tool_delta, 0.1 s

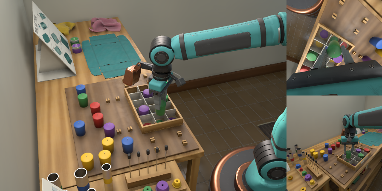R 58 707 894, 0 100 0, -46 0 -89, 42. Camera 827, -1 60 80, 100 1 0

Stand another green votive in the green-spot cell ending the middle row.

R500500542500500500497
